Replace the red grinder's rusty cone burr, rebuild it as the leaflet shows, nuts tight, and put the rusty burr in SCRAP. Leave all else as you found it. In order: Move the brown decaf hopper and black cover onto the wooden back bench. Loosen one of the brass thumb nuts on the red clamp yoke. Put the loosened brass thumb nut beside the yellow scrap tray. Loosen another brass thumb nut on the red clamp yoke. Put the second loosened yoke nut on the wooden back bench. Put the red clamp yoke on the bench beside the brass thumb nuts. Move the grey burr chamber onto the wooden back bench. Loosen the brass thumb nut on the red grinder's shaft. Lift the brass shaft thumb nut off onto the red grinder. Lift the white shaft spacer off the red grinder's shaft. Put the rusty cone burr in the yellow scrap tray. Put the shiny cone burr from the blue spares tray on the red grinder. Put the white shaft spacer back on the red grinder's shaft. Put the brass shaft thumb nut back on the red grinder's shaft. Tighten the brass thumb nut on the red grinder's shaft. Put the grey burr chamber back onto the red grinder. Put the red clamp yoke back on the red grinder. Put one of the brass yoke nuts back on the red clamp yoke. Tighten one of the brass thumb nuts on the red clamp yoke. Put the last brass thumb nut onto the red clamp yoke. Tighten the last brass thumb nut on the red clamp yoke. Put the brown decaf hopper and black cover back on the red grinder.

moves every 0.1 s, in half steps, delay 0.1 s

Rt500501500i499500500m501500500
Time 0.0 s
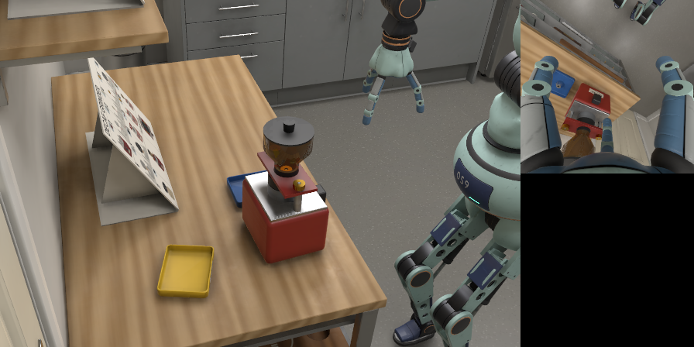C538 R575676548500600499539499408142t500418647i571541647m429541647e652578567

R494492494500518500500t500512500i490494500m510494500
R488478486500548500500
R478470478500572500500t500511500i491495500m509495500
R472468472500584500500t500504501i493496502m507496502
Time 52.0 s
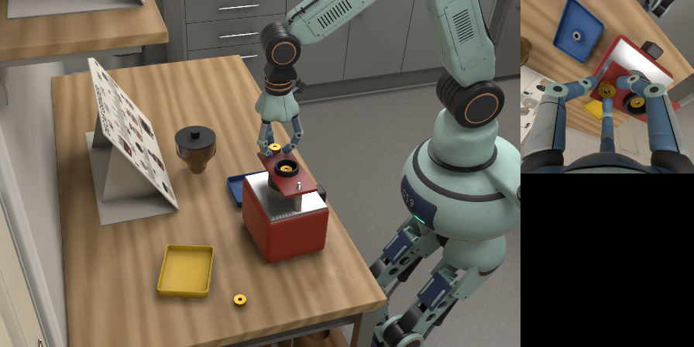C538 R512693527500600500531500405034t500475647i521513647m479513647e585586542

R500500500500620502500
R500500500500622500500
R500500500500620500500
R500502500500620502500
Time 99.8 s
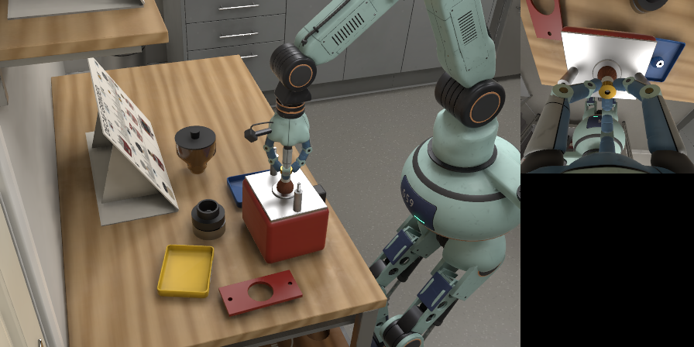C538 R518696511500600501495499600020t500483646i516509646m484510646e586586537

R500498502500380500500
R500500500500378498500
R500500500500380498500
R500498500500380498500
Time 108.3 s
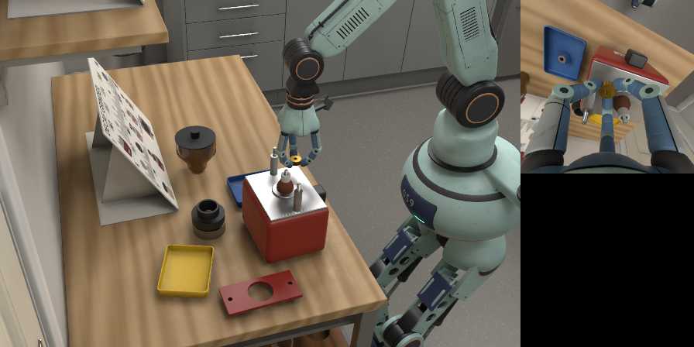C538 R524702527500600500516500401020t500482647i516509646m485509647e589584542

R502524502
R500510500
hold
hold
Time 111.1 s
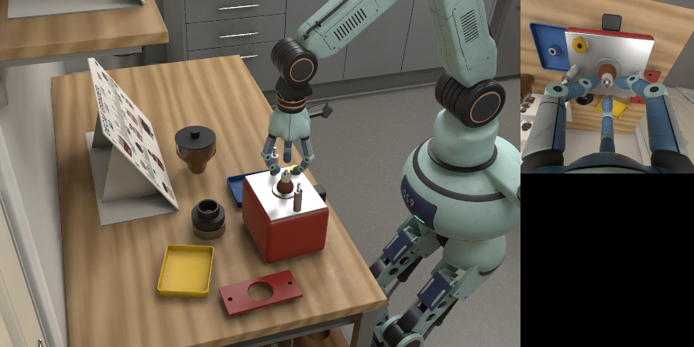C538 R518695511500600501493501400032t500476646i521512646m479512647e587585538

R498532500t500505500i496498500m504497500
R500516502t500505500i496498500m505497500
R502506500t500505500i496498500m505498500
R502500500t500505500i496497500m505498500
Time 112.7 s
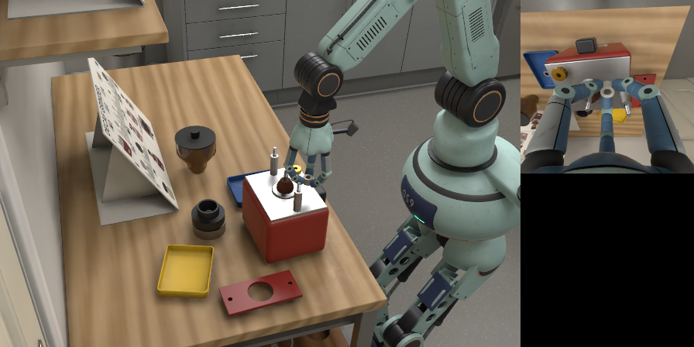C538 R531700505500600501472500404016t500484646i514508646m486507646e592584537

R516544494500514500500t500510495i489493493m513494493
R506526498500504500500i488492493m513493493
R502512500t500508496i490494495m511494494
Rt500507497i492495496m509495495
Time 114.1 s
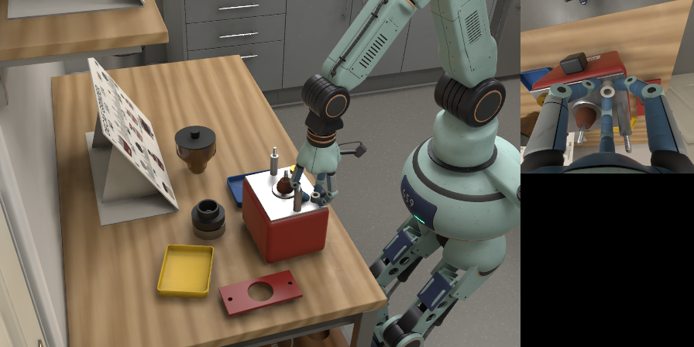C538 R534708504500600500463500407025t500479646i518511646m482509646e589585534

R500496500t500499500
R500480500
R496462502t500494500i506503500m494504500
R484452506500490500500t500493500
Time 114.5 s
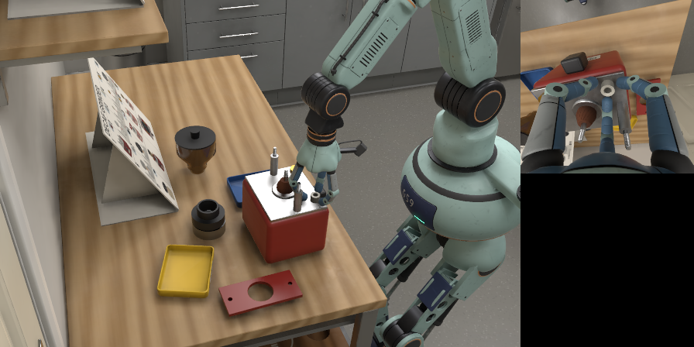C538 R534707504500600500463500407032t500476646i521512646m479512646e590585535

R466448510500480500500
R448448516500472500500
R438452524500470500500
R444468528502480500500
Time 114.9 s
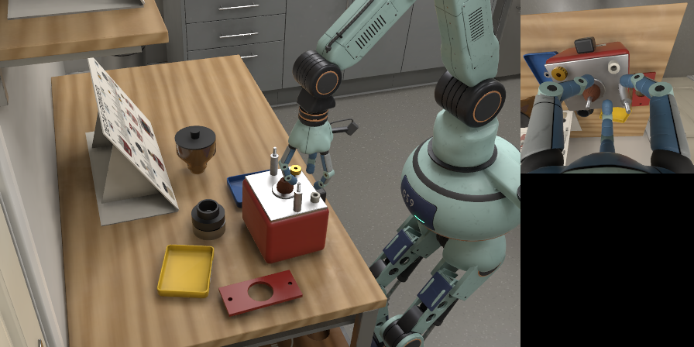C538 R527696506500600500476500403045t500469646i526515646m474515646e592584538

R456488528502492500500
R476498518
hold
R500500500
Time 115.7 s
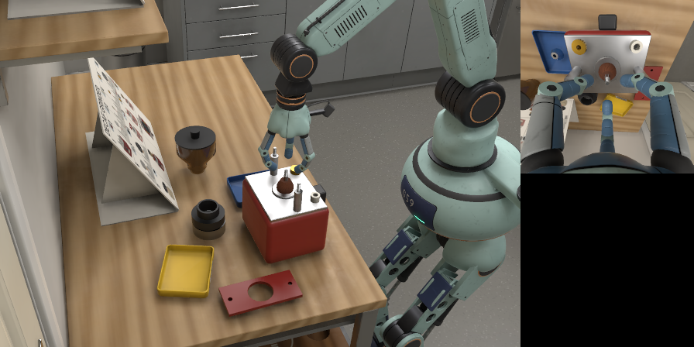C538 R518692511500600500485500401045t500470646i526515646m474515646e588585538

R500558498t500503499i496498499m504498499
R500562498t500499501i501501501m499500501
R500550500t500503499i496497499m504497499
R500534500t500499501i501501501m499500501
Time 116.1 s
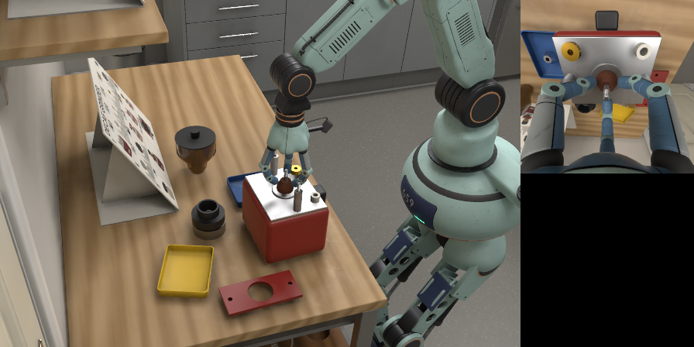C538 R518703511500600501485501401037t500473646i522513646m477513646e582588536

R500516500
Ri502501501
Rt500501500i500499500m501500500
Rt500506498i494497498m506497498
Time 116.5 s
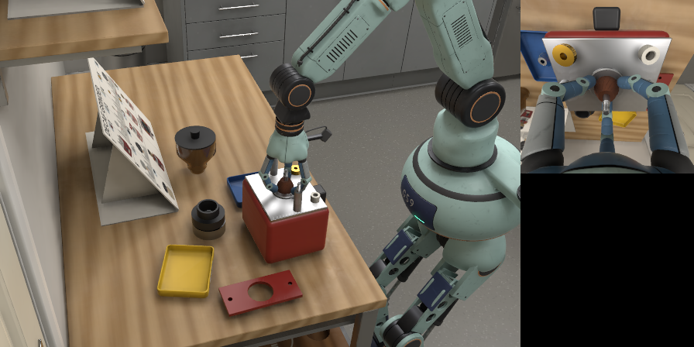C538 R518707511500600500485500401037t500472647i522513646m478513646e580589535

Rt500510497i489494496m511494496
Rt500512496i488493495m513493495
R500504500t500511496m512493495
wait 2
R500484500
R500464500
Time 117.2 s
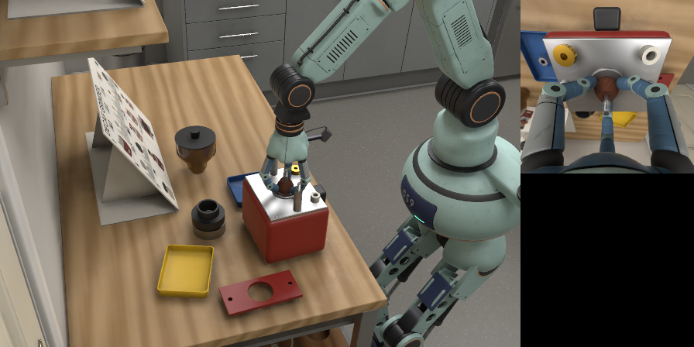C538 R518707511500600501484501401033t500474646i520512645m479512646e580589535

R500450500
R500444500
R500444500
R498448498
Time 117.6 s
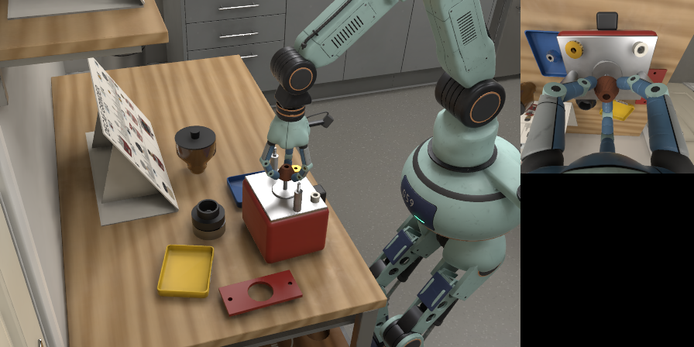C538 R518696511500600500485500401033t500474646i521512645m480512646e585587537

R486464490500502502500
R468484480500504502500m511492495
R444506464500510504500
R426524453502516510500
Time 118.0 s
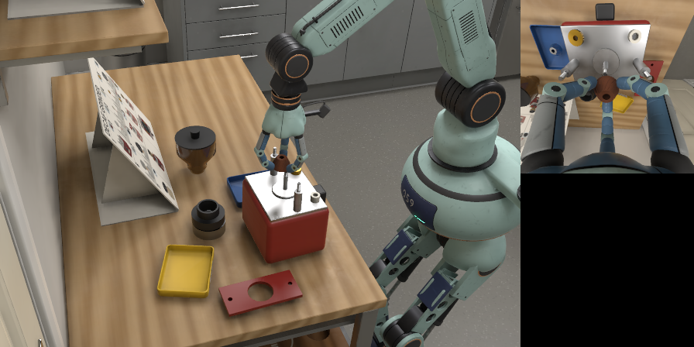C538 R513690508499600500482500402033t500474646i521512645m480512645e586586537

R416546445502520514500
R410560443502522514500
R410572443500522514500
R410578445500522516500
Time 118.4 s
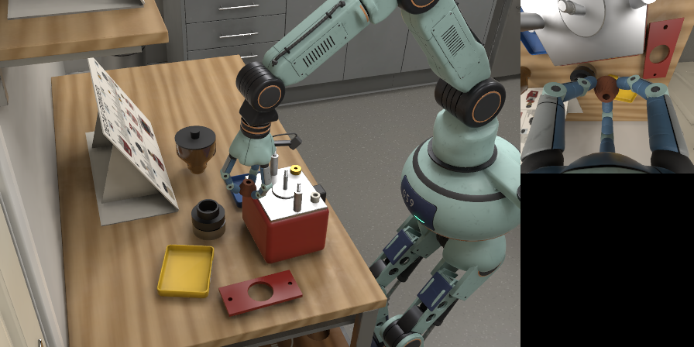C538 R494701496491600503468500405033t500474646i521512645m480512645e572596529

R412578447500522518500
R412578447498522518500
R414578447498522518500
R420576451498522516500
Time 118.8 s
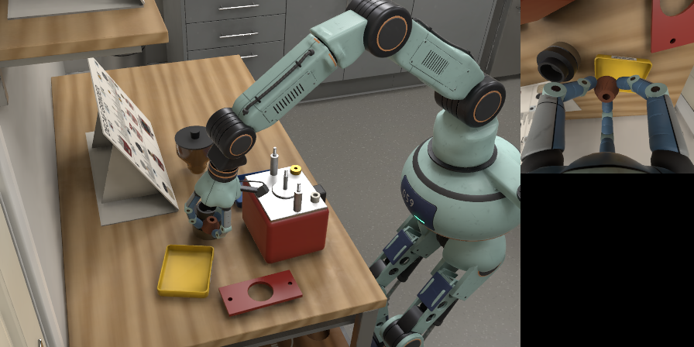C538 R475718485481598506452496412033t500474646i521512645m480512645e557614519

R444564464498516514500
R468552478498510510500
R486528490
R496510498498502504500
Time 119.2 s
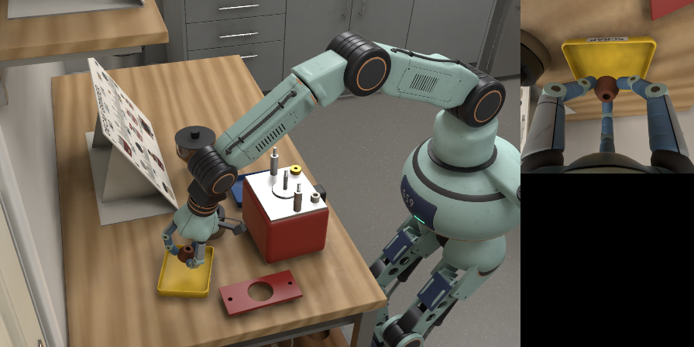C538 R464731478475596508444492418033t500474646i521512645m480512645e549631512

hold
hold
R500514502
R500530504
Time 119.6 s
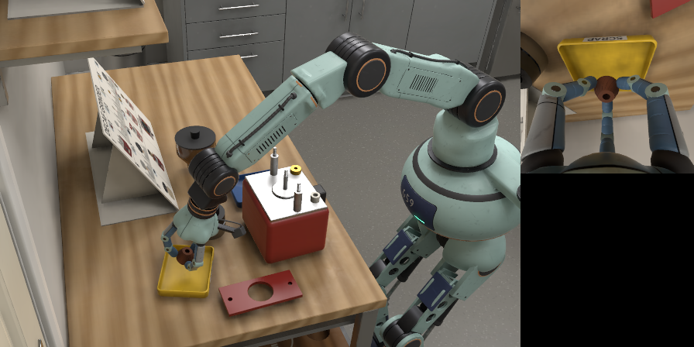C538 R464731478473596507444490418033t500474646i521512645m480512645e548632512

R500538504i488494495m510491495
R500536502
R500528500
R500518500
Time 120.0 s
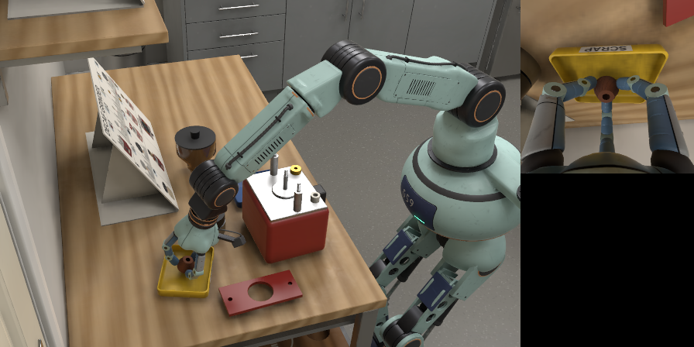C538 R464739479473596508444491418033t500474646i520512645m479511646e547636511

R500508500
hold
Ri490492496m512493495
hold
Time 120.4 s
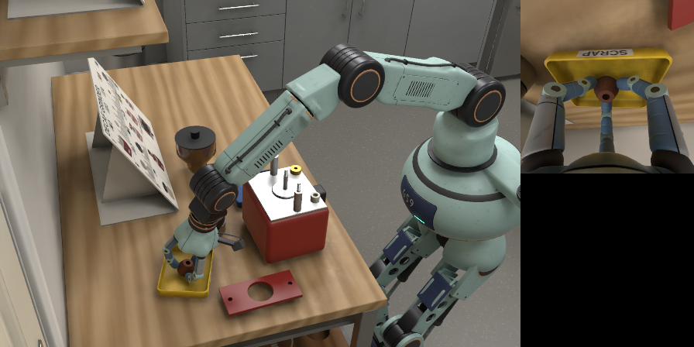C538 R464741479473596507444491418033t500474646i520513645m479511646e546637511

Rt500507497i492494496m509495496
Rt500502499i497499499m503498499
Rt500499500i500501499m498500500
Rt500497500i502503500m497501500
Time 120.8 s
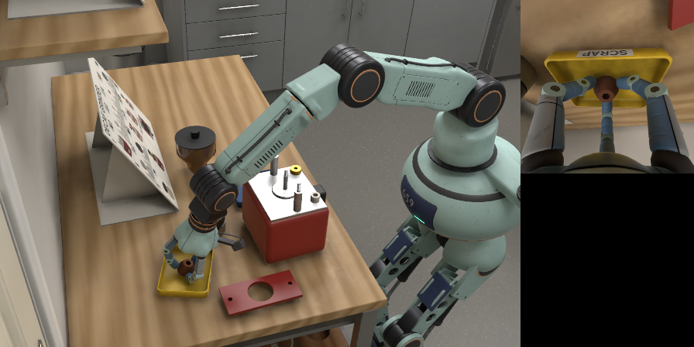C538 R464741479473596507444491418034t500473646i521512646m479512646e546637511

Rt500497500i502502500m496501500
Rt500498500i503502500m497502500
Rt500499500i503501500m497502500
Rt500499500i503501500
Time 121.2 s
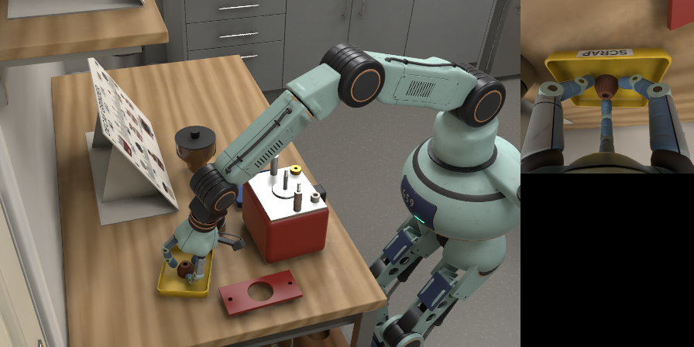C538 R464741479473596507444490418041t500470646i523514646m475513646e546637511

Ri503501501m498502501
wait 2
R500476500
R502452502
R504440512500498498500
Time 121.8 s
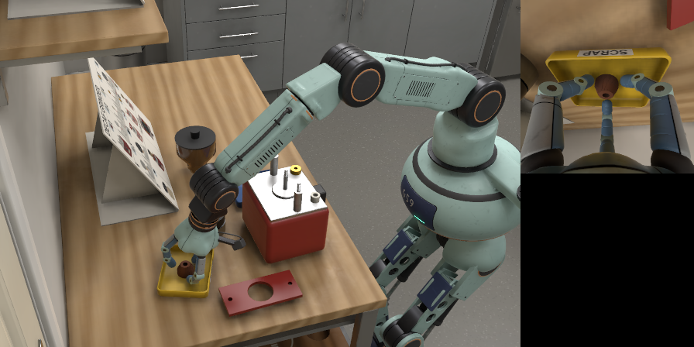C538 R464739479473596507444491418045t500469646i526516646m473515647e547636511

R506442528500498496500
R508444558500494494500
R515452586500492490500
R515460608500490490500
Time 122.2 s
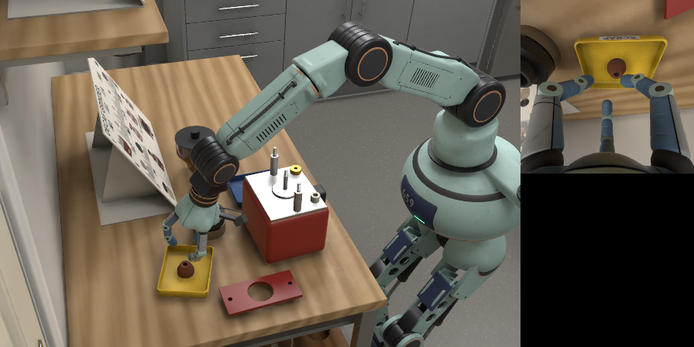C538 R465727485475597507445492417045t500469646i526516646m473515647e550626516

R515468618500490488500
R515474624500490488500
R517478624500490488500
R523480624500490488500
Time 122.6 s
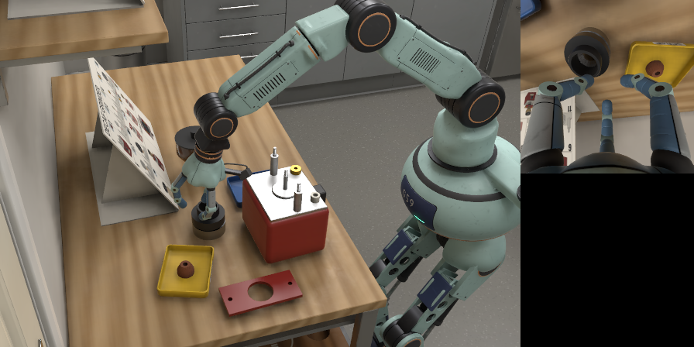C538 R469719510482598504451495413045t500469646i526516646m473515647e552615529

R533484618500490488500
R547492608500490490500
R561502594500490490500
R579514575500490490500
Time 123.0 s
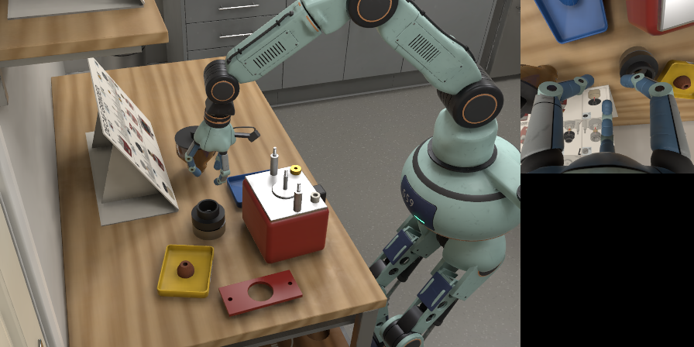C538 R476716535489599502458497409045t500469646i526516646m473515647e556607541

R588528561500490488500
R588542543500490490500
R582554529498490490500
R558552518498494492500
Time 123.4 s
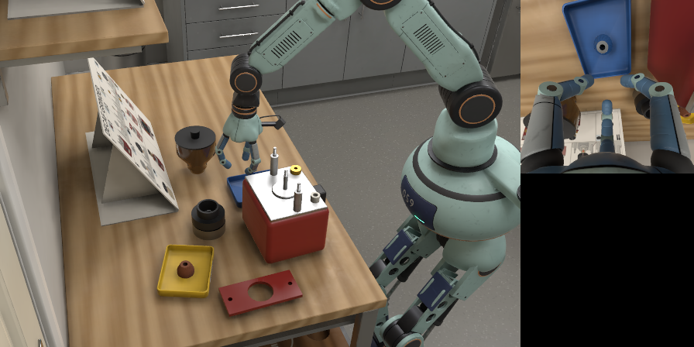C538 R494722549496600501465499406045t500469646i526516646m473515647e561601547

R530546508
R512528502500498498500
hold
hold
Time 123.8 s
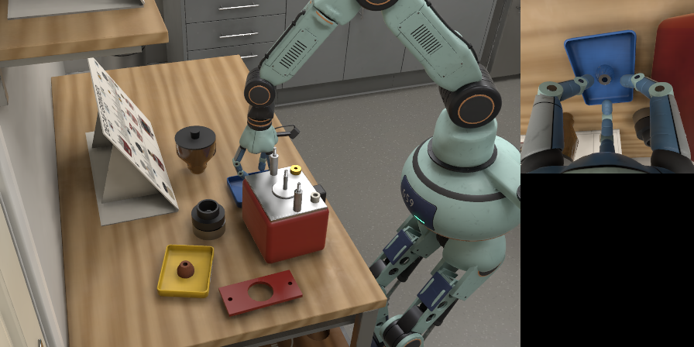C538 R502731551499600500469499405045t500469646i526516646m473515647e559603548

hold
R498512504500492500500t500503500i497498500m503498500
R498524508500484500500i496497499m505497499
R498538508i498498500m503499500
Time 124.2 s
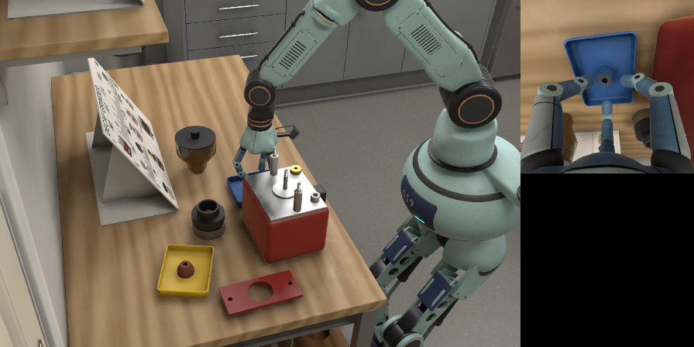C538 R503732552499600500471500404045t500470646i526515646m473515647e559603548

R500548504500496500500t500503499i496497498m505497498
R500544500t500499500i501500500m500501500
R500530498t500504499i495497498m505497498
R500514500t500500501i501501501m498501501
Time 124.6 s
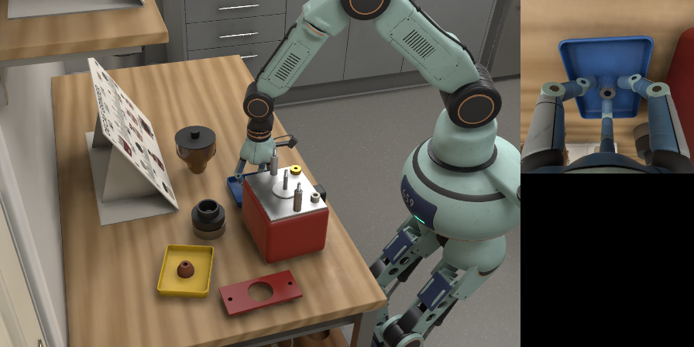C538 R502741553500600500476500403036t500473646i522512645m478513646e554608549

Ri501501501
Rt500501500i498499500m502499500
Rt500505498i492495497m508495497
Rt500509496i487492494m514492494
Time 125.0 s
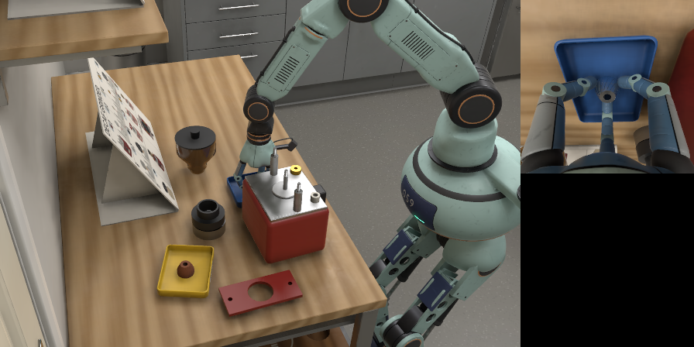C538 R502743553500600500476500403036t500474646i523513646m478513646e553609549

Ri488493495
Rt500508497m512493495
Rm511494495
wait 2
R500482500
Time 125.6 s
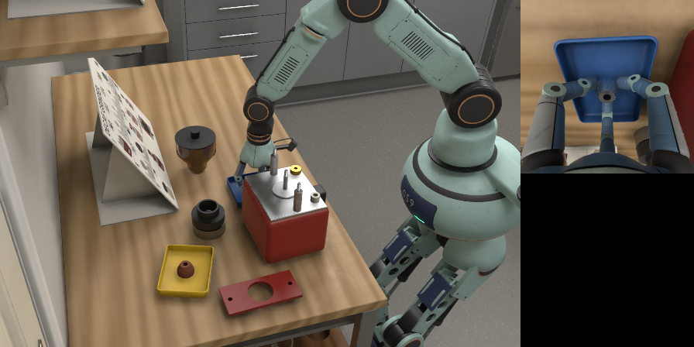C538 R502743553500600500476500403033t500475645i521512645m479512645e553609549

R500460498
R500444498
R504438498
R508422492500498500500
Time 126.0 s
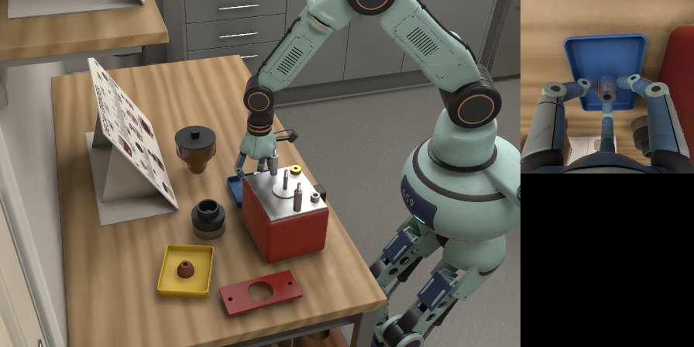C538 R502734552499600500476499403033t500475645i522512645m480512645e557605549

R512406484500496500500
R522390476502496498500
R530384472502496498500
R534382462500496500500
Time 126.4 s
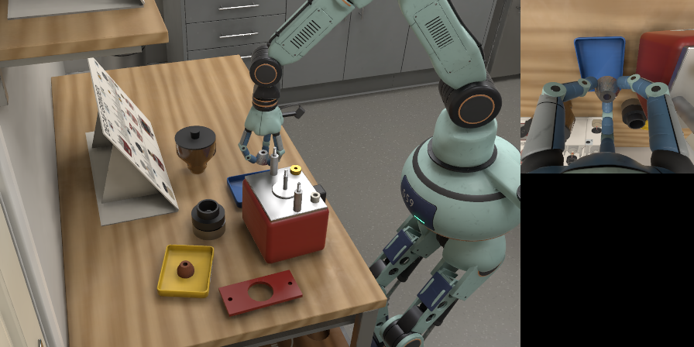C538 R506713549500600500478500402033t500475645i522512645m480512645e569594547

R536386452498496498500
R536404438500496498500i488495495
R531422424500496498500
R525450408500496498500
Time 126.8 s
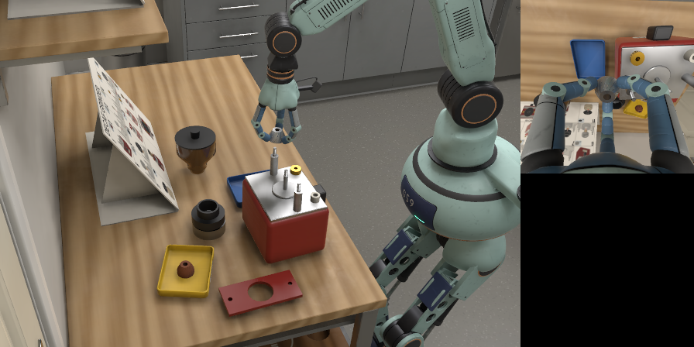C538 R514691537499600500481500402033t500475645i522512645m480512645e587584545

R519472396498496498500
R511498400498496500500
R507518416
R504532446
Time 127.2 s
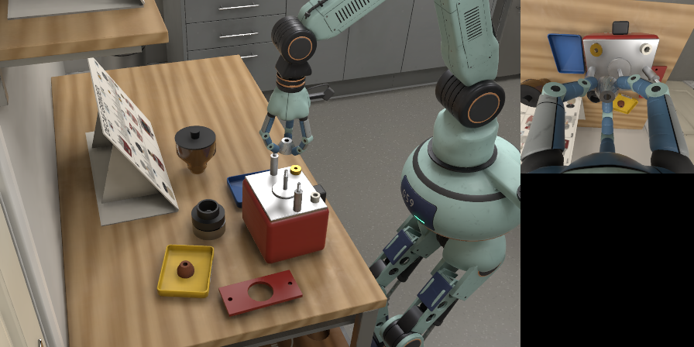C538 R518686516499600501484500401033t500475645i521512645m480512645e592583541

R500534474
R500522492
R500508498
R500502500500498500500
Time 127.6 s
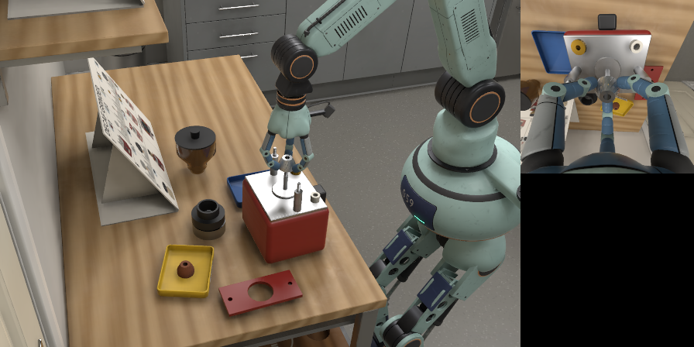C538 R518692511500600500484500401033t500475645i521512645m480512645e588585538

R500500500
R500500500
R500506500
R500516500
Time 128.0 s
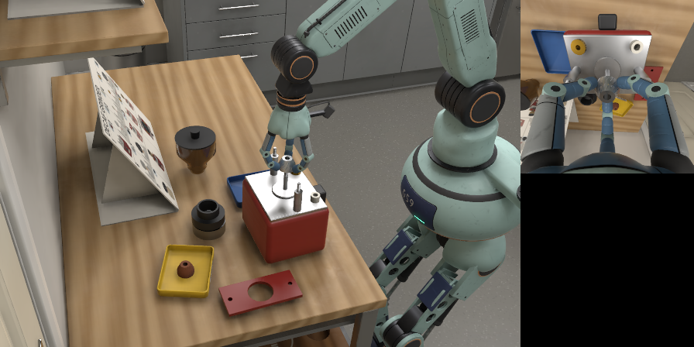C538 R518692511500600500485500401033t500475645i521512645m480512645e588585538

R500522500
R500526500
R500530500
R500534500
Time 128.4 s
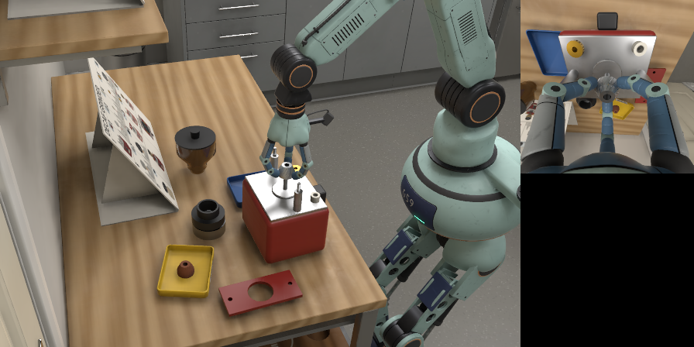C538 R518697511500600500485500401033t500475645i521512645m480512645e586586537

R500536500
R502534500
R502528500
R500520500
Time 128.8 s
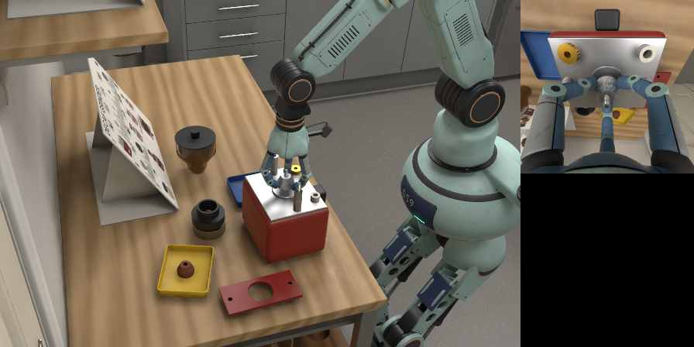C538 R518705511500600500485500401033t500475645i521512645m479512645e582588536

R500510500
hold
Ri487496495m511493495
R500500500
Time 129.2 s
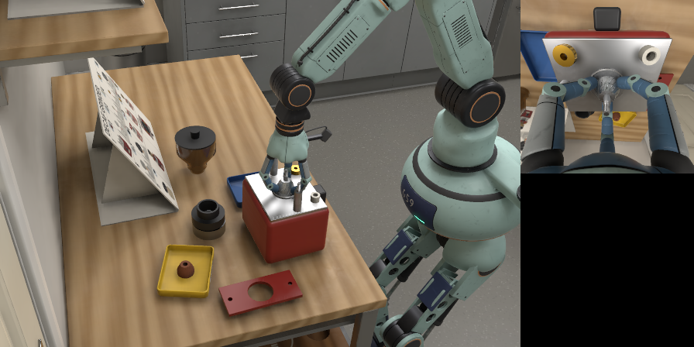C538 R518707511500600500485500401033t500475645i521512645m480512645e581589535

Rt500505498i491497497m508495497
Rt500502499i497498499m503498499
Rt500499500i501500500m499501500
Rt500497500i503501500m498502500
hold
R500500500
hold
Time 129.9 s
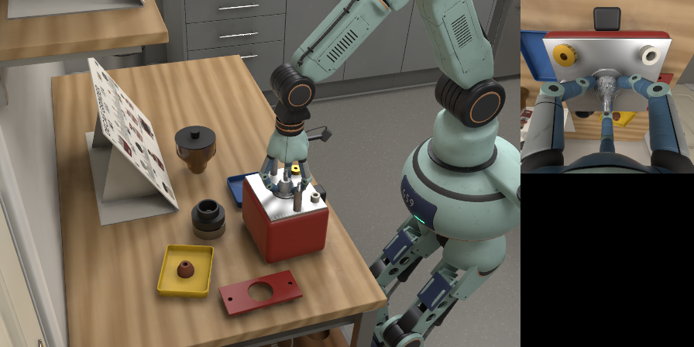C538 R518707511500600500485500401038t500472645i523513645m477513646e581589535

R500496500
R500478500t500499500i501501500m498501500
R502458500t500502501i498499501m502498501
R504444498500504500500
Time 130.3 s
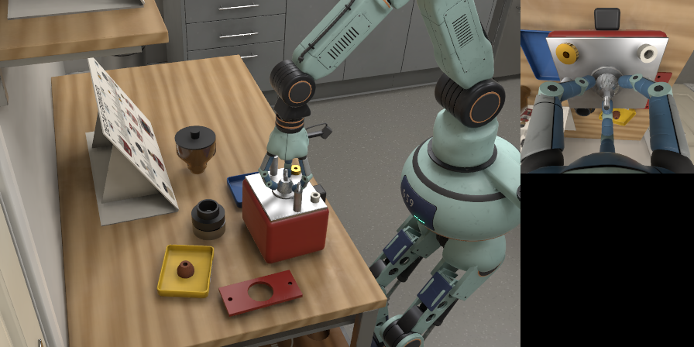C538 R518704511500600500485500401040t500471645i524514645m476514646e582588536

R508440492500508500500m502498501
R522454482500512500500t500499500i500501500m501500500
R540476474500516498500t500504499i495498499m505497498
R558502472500518498500t500503500i499499500m501500500
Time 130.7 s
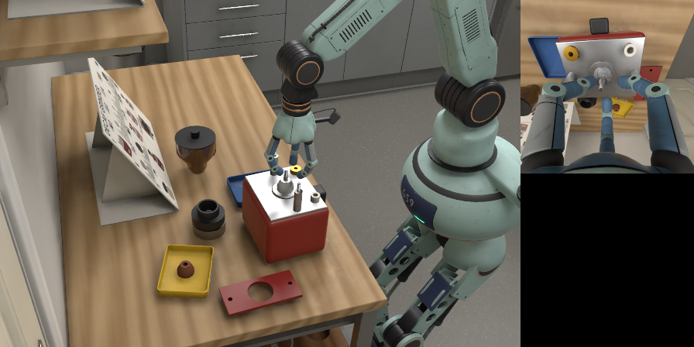C538 R522693508499600500478500402036t500473646i522513646m479512646e589585538

R566522473500520500500t500504499i496497498m505497498
R554534482498518500500t500506498i492495497m509495497
R532534492498514500500t500501500i498499500m502499500
R514524498t500504499i495497499m504498499
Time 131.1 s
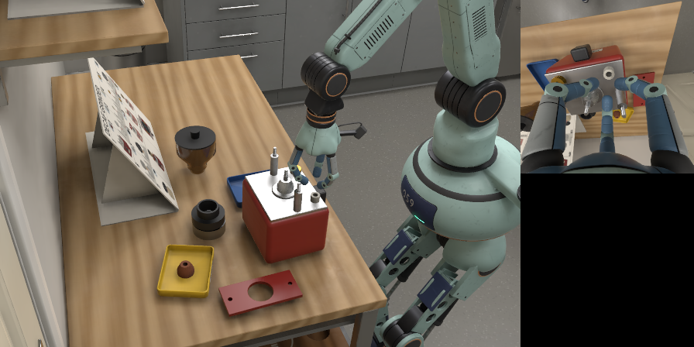C538 R534698504499600500465500406022t500479645i517509644m485509644e594583538

Rt500497502i505503503m493504503
hold
Ri505503502m494503502
R500502500
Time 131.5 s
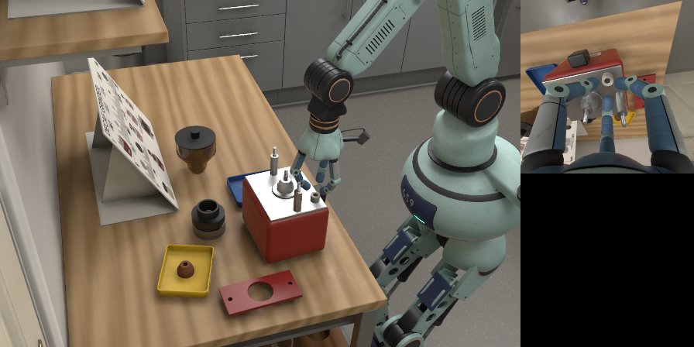C538 R535700504500600500463500407029t500477646i519511646m481511646e594583537

R500520498t500499500
R498538498t500505500i495498500m505497500
R498540498
R500530500i495497500
